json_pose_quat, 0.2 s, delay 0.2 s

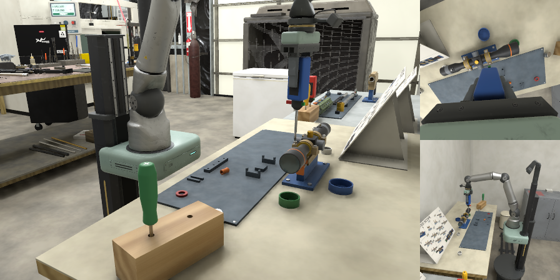R 547 1 265, 0 0 -100, -23 -97 0, 42. Base. Camera 785 -859 378, -48 82 -30, 87 50 -2
{"arm": {"position": [0.547, 0.001, 0.265], "rotation": [0.002, 0.993, -0.118, 0.000], "gripper": 0.042}, "base": [0.000, 0.000, 0.000]}

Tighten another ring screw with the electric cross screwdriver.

{"arm": {"position": [0.547, 0.001, 0.262], "gripper": 0.001}}
